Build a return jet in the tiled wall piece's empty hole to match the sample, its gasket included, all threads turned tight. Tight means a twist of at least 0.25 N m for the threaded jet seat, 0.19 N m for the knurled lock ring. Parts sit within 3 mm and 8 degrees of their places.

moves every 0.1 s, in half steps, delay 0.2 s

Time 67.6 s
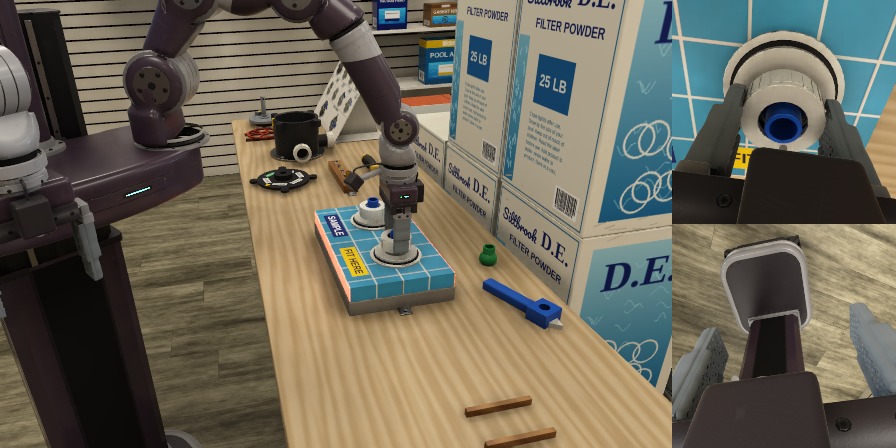C526 R416582377500600500429500430094e380469399 L527623476501600500504500400057e485509477

L497500499498614501500
Re502500499 L497500499498614501500e496506500
L497500499499614503500
L497500499499614503500
L497500499499614503500
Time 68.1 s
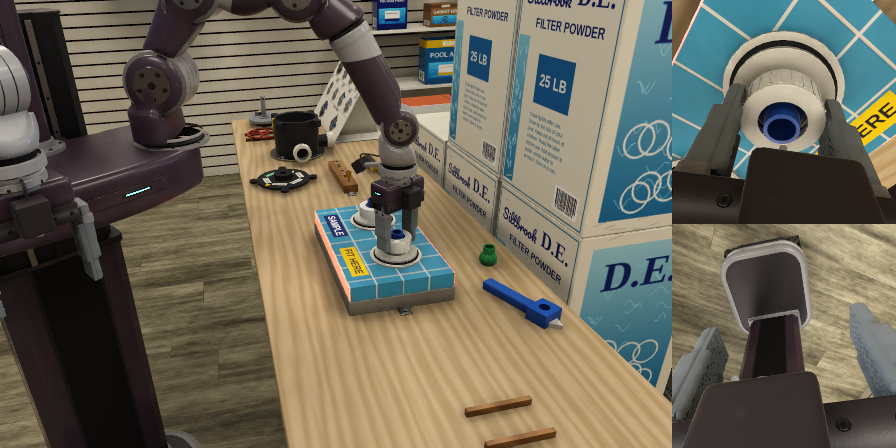C526 R416582377500600500429500430094e380469399 L526623476501600500416501446057e485510477

L497500499499614503500
L497500499498614501500
L497498499501614502500
L497498499500614500500
L498498501500614500500
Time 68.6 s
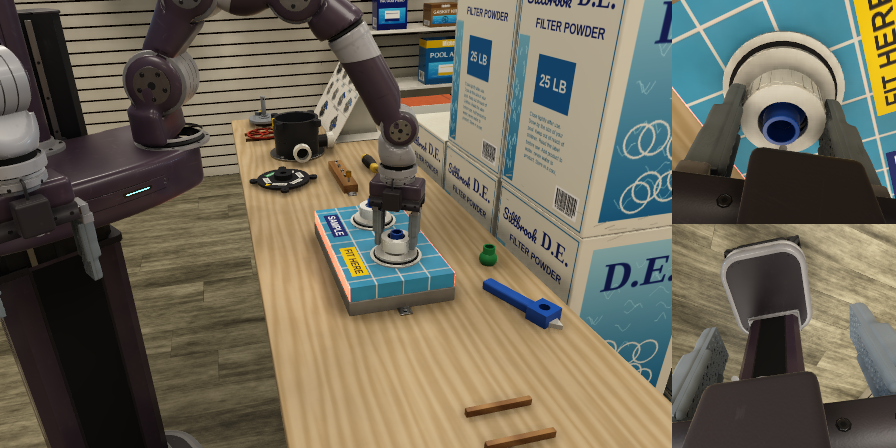C526 R416582377500600500429500430094e381469399 L526623476501600500411501546057e485510477

L498498501500606500500
L498498501500568500500
hold
L497498499500504500500
hold
